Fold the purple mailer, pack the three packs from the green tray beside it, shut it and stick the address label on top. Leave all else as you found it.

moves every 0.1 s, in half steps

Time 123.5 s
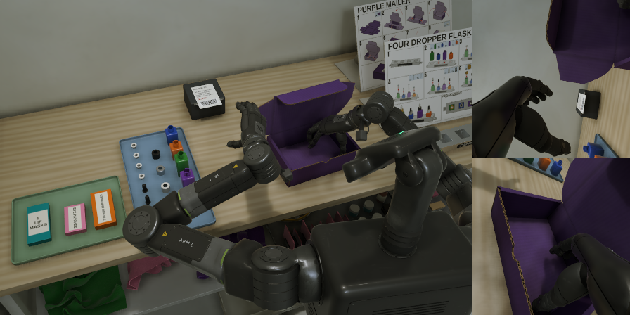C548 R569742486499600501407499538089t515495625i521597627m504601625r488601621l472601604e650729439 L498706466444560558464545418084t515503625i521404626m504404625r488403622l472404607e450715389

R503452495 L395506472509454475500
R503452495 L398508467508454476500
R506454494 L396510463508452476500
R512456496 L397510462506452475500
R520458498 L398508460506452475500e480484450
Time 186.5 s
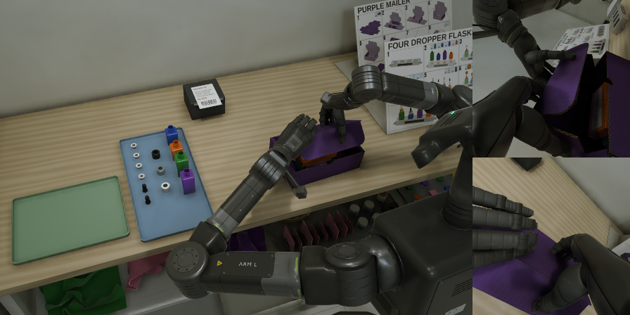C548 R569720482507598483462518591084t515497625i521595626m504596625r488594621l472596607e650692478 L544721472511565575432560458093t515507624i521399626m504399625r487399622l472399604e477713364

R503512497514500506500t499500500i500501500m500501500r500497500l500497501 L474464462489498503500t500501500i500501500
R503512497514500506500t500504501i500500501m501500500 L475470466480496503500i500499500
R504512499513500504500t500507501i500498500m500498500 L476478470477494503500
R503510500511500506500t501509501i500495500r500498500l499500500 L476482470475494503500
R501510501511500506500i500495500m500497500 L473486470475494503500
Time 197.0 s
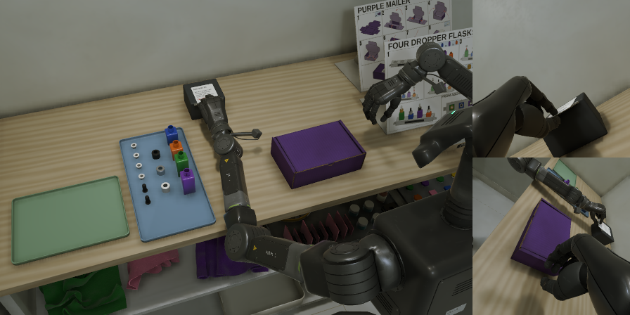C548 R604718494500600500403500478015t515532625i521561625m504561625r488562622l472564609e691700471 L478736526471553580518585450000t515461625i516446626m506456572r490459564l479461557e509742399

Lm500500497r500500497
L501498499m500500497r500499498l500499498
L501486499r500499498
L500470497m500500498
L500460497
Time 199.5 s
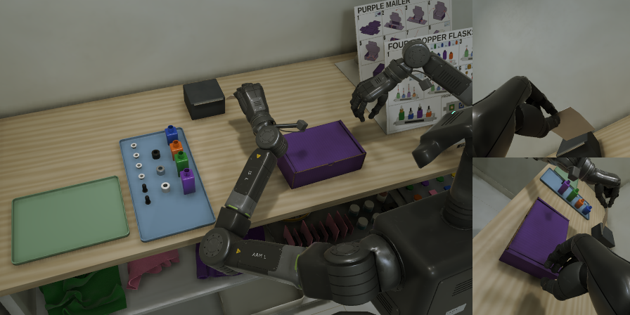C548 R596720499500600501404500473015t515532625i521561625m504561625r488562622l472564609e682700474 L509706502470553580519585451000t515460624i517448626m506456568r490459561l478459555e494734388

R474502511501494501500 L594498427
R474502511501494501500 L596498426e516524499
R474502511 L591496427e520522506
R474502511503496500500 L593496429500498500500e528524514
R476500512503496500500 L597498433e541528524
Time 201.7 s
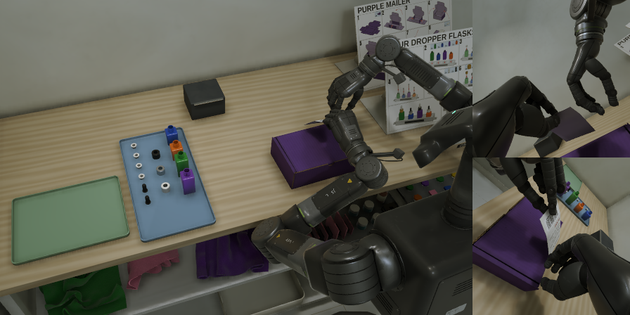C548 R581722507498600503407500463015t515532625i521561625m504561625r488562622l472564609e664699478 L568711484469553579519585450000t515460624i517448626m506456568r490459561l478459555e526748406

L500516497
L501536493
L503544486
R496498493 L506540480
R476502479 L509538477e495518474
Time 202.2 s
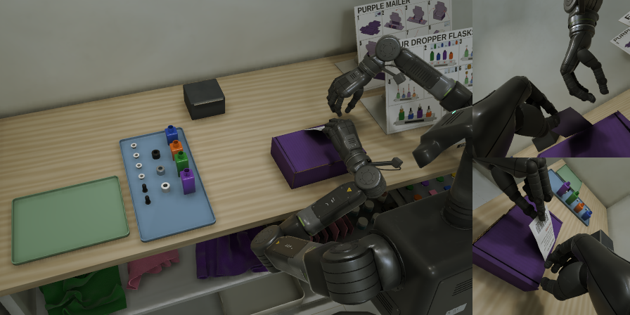C548 R581722506498600503407500463015t515532625i521561625m504561625r488562622l472564609e664699478 L569719482469553579519585451000t515460624i517448626m506456568r490459561l478459555e525752401

R452508463 L509540475e493516476
R438514454 L506540475
R440520453 L506538477
R458534454 L504524487
R479548462e503524497
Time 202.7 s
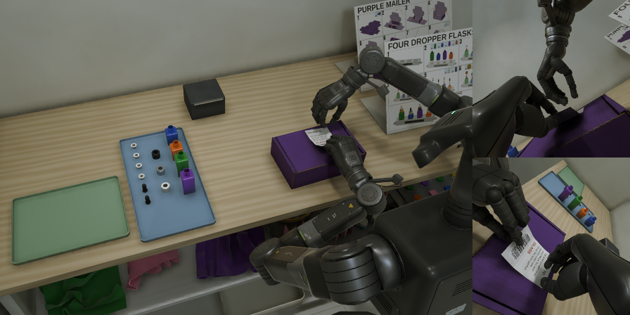C548 R568727496499600503407500463015t515532625i521561625m504562625r488562622l472564609e657702478 L570729476469553579519585451000t515460624i517448626m506456568r490459561l478459555e525756395

R495546477 L501500499
R500534492
R500526497
R501528499
R503530500t500501500i500502501
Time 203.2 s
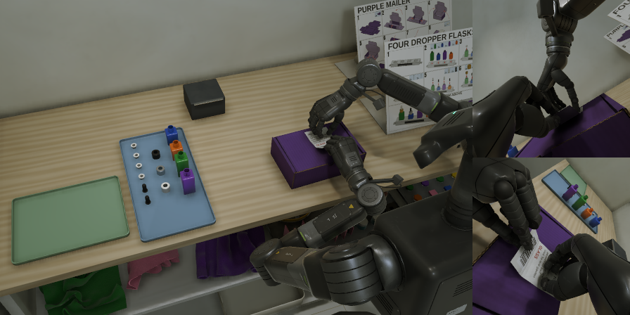C548 R567733493497600504407499463015t515531625i521560624m504561625r488562622l472564609e659705477 L571729476469553579519585451000t515461624i517448626m506456568r490459561l478459555e525756395

Ri500503501 Lt499495499
L499496499
Ri500503502
Ri500504502 Li501505498
Lt500497499i501502499
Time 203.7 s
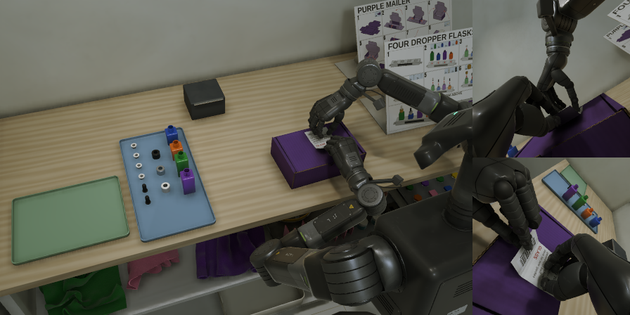C548 R567733493497600504407499463014t515531624i521559625m504561625r488562622l472564609e658706477 L571729476469553579519585450000t515461625i517449625m506456568r490459561l478459555e525757394

Lt500499500i500499500
Lt500501500
Ri500506502 Li499498500
Rt500501500 Lt500501499i499497500
Lt500501499i499496500
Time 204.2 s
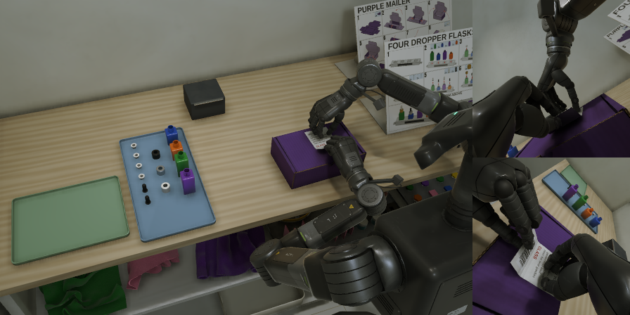C548 R567733493497600504407499463014t515532624i521560625m504561625r488562622l472564609e658706477 L571729476469553579519585451000t515464626i517447625m506456568r490459561l478459555e525757395

Ri500507501 Lt500507499i499491500m500500502r500500502l500500501
Lt500512498i499487500r500501503l500500502
Rt501501500 Lt500512498m500500502
Rt501501500 Lt500508498m500500502r500501503l500500502
Ri500506502 Lm500500502r500500502
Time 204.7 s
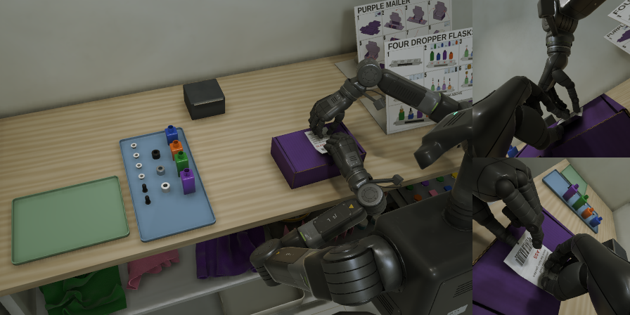C548 R567734493498600504407499463014t515533624i521561625m504561625r488562622l472564609e658705477 L571729477469553579519585451019t515479624i515434625m506456571r490460564l478460557e525757395

Lm500500502r500500502
Rt501500500 Lt500499500m500500502l500501501
Ri500507502 Lt500498500m500500502
Lt499497501
Rt501500501 Lt499496501m500500501l501500501
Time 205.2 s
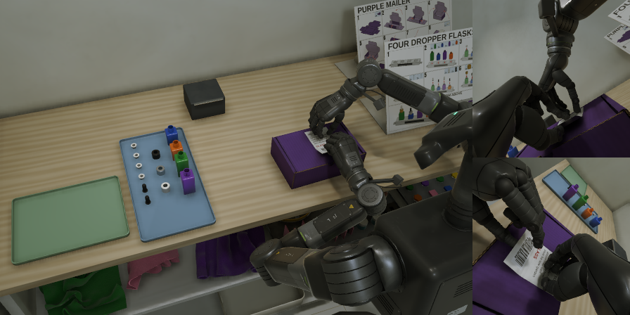C548 R567733493497600504407499463014t515532624i521561625m504561625r488562622l472564609e658706477 L571729476469553579519585451019t515479623i515433625m506456573r490460566l478460559e525756395

Ri500508502 Lt499496501
Ll501500501
L499500496t500498500
L502498490
L504496482t500498500
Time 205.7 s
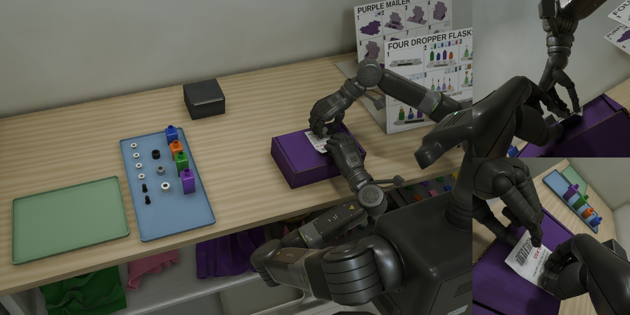C548 R567733493498600504407499463013t515533624i521561625m504561625r488562622l472564609e658705477 L571729476469553579519585451016t515475625i515433625m506457574r490460566l479460560e525757394

L509494477
L510492473t499498499
Rt501498500i501507502 L507496476
L506498480e501502499
L504498482
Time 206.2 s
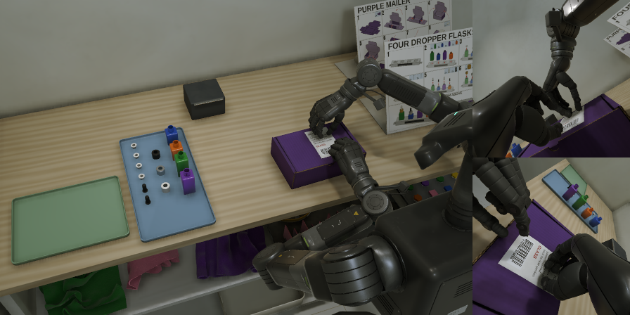C548 R567733493497600504407499463014t515533624i521562625m504561625r488562622l472564609e658706477 L573728470469553579519585451014t515473624i515433625m506457574r490460566l479460560e526758393

L503498486
Rt500499501 L501500493
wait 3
Rt500498501
hold
Ri500508502
L499500501
Rt499497501
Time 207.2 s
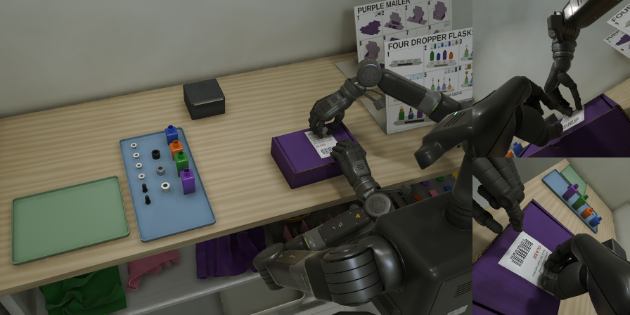C548 R567733493497600504407499463014t515533625i521562625m504561625r488562622l472564609e658705477 L574728468469553579519585451014t515473624i515433625m506457574r490460566l479460560e527758393

hold
hold
R500520500i501508502 L465480493490498496500
R500512500t500496500 L431464487479498490500e469484502
R500510500 L407468482475498488500e449478494
L403486481473496490500e444480480
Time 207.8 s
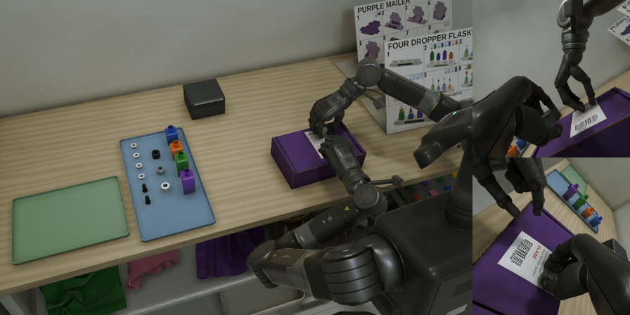C548 R567733494498600503407499463015t515532624i521562626m504561625r488562622l472564609e658705477 L563723466471563572524577442014t515473624i515433625m506457574r490460566l479460560e521756393

L400496478473496490500e440480470
R500510500t499498501 L404504482475496488500e441480465
R496512510 L417522498475496488500
R491514523 L432538513476496490500
R493514521t498500500i500506501 L460548514
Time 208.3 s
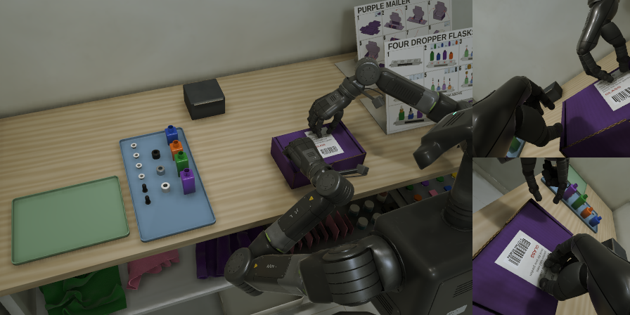C548 R566733495498600503407499463018t517530625i522564626m504561625r488562622l472564609e657705477 L540728463476580554533560427014t515473624i515433625m506457574r490460566l479460560e508752384

R500516508 L486546508494498497500
R509516486i499503501 L501530501
R516516468t497501500 Lt499506502
R519518456t499501500i500501500 L500512503499500501500t499510503
R520518452i501501500 Lt499513504
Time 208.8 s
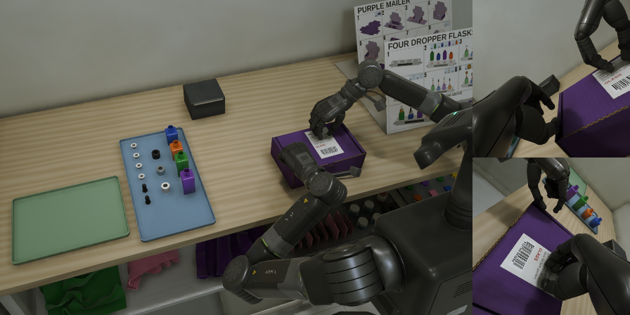C548 R567733491497600504407499464017t513531625i520565626m504561625r488562622l472564609e660706477 L539733464477582553534558426005t515464622i515433625m506457574r490460566l479460560e508754380

R522518451t501501500i501500500e534506498 Lt499515504
R522518451t504500500i501500500 Lt499517504
R522518451i501500500 Lt499519503
R518516452t505499500i501500500 Lt499520503
R503516458 Lt499522503
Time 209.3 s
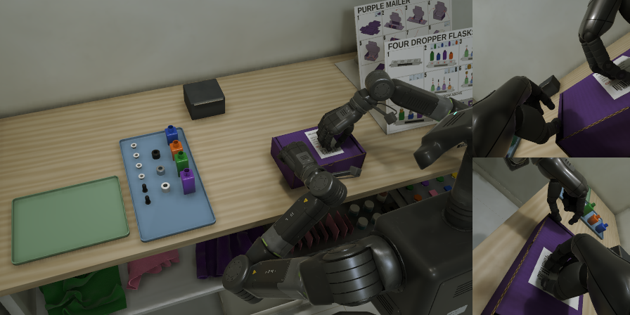C548 R572734480497600504407499464014t515532624i521561625m504561625r488562622l472564609e667707477 L539732464477582553534558426006t516465623i515433625m506457574r490460566l479460560e508753381

R488514465t501500500 Lt499523503
R472514480 Lt499524503
R466514500 Lt499526503
R469516522t505507499i500499500 Lt499527503
R473516538t503510499 Lt499528503
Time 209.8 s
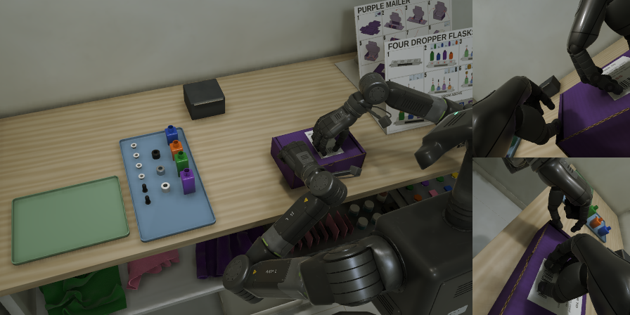C548 R567734477499600504407500463023t518524626i522563626m504561625r488562622l472564609e662707477 L539732464476581553534558426007t516467623i515433625m506457574r490460566l479460560e508753381

R477516548t499512498 Lt499530503
R478514552t496510498i499500500 Lt499531503
R481514552t494507499 Lt498532502
R481514552t494503499 Lt498533502
R484514552t495500500i500503501 Lt497534501
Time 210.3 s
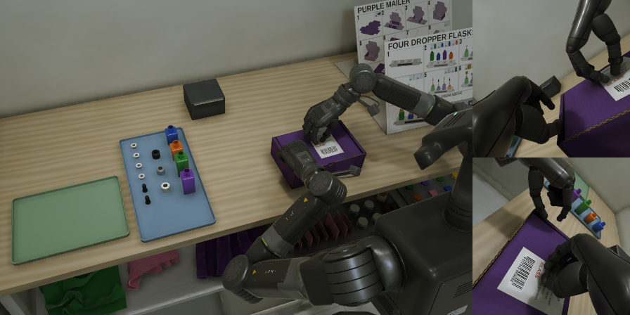C548 R562734487498600503407499463007t518538623i521559625m504561625r488562622l472564609e654706477 L538732464476581554534559426009t516468624i515433625m506457574r490460566l479460560e507753381

R484514549t495497501i500504501 Lt497535501
R490514535t497495501i500505501m500502501 Lt497535500
Rt497494501 Lt497536500
Rt497493502i500505502 Lt497537500
Rt497492502 Lt496537500
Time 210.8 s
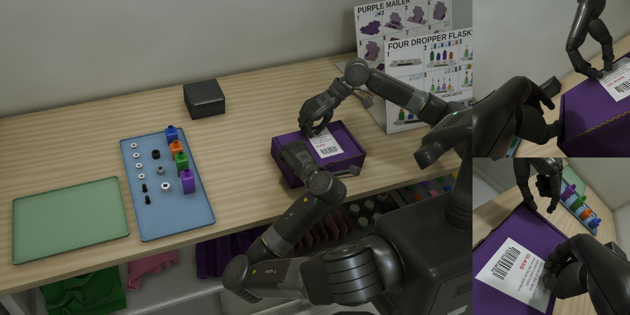C548 R559734494498600503407499463007t515538623i521560625m504561625r488562622l472564609e650705477 L538731464476581554534559426010t516469624i515433625m506457574r490460566l479460560e507753381

Rt497491502i500506502 L501520499
R503500506t497484502i499512502m499508501r500506500l500506500e501490501 L501504499t497544498i500493500
R503472506t498476501i499520501m499513500r500510500l501510500 L501476499t497549496i499488500
R513442502t499471499i499525499m500518499r500512500l499515500 L493450501492506500500t498552493i500483500
R535418493t502482499i500518498m500516499r500515500l500516500 L477432503487516498500t500546489i500482500e470452538
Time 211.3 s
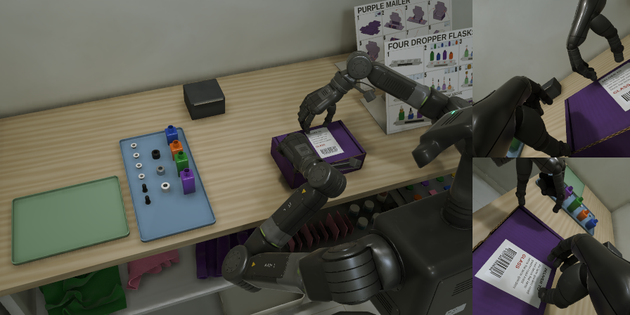C548 R561726495498600503407500463053t513511624i520582625m504577625r488573622l472576610e650702477 L537725465478584551532555423062t514514621i515418625m506456574r490460566l479460560e507751386

R565422487t502488500i501513499m501516500r500518500l500518499 L456426504484524498500i500482500
R589442483t502490500i501511500m500516500r500519500l501517497 L436434506483528497500t501496502i500483499
R602462481t501487500i501513500m500517500r500518499l500515495 L422448509482528496500t500487506i500486498
R606472480t501484498i500514499m500517500r500516499l500512494e595496491 L416456512483528494500t499486506i500491498
R608474481t500488499i500510499m500512500l500508496e595494486 L415458513483528494500
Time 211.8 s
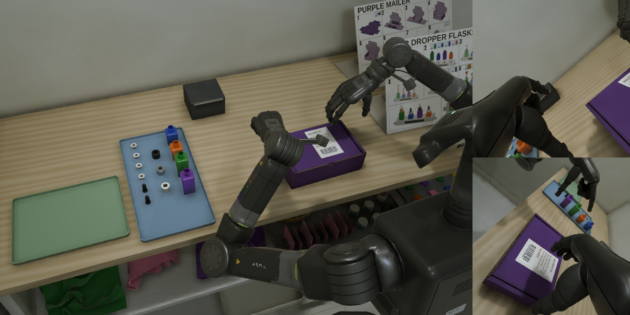C548 R581715491498600504407500463092t515494624i521601625m504600625r488599622l472599605e670698477 L521712467491590542515543411075t515516622i515396624m506456574r490460566l479460560e494736386

R609472480t500494499r500507500l500506497e591494481 L414458512484530496500t500496502
R608474481r500504500e587498477 L435468508489524497500
R608474481e587496471 L465484504
R584480485 L496496501499502499500
R547488491
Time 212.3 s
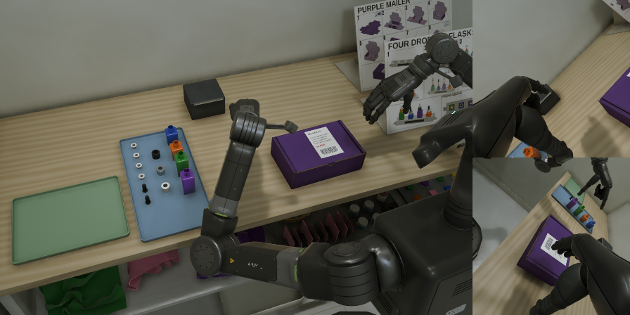C548 R609708486498600504407500463096t515488623i521605624m504606625r488606621l472604603e692696471 L509705469500594535502535406071t515512623i515395623m506456574r490460566l479460560e489729384

L501500499
hold
hold
hold
hold
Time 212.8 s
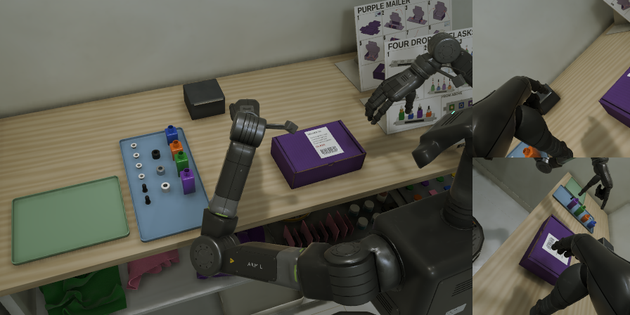C548 R609708486498600503407500463096t515488623i521605624m504606625r488606621l472604603e693696471 L508706469499594535502535406071t515512623i515395623m506456574r490460566l479460560e489729384

L503498497
R501500499 L504500496499500501500
hold
hold
hold
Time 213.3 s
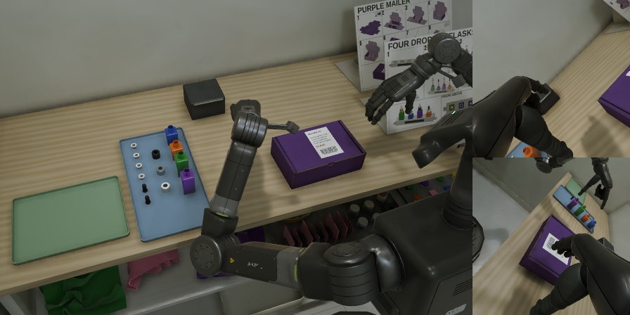C548 R609708486498600503407500463096t515488623i521605624m504606625r488606621l472604603e693696471 L509706469499594534502534406071t515512623i515395623m506456574r490460566l479460560e489729384

hold
hold
hold
hold
hold
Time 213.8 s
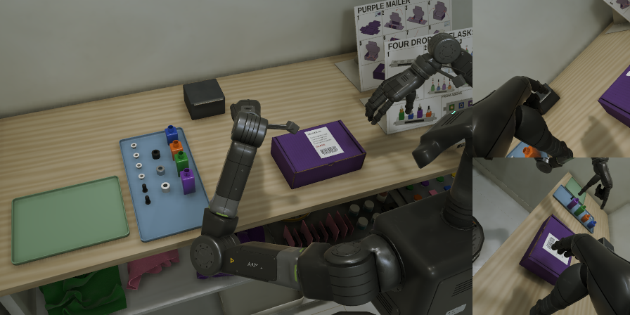C548 R609708486499600503407500463096t515488623i521605624m504606625r488606621l472604603e693696471 L509706469499594534502534406071t515512623i515395623m506456574r490460566l479460560e489729384

hold
hold
hold
hold
hold
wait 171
done
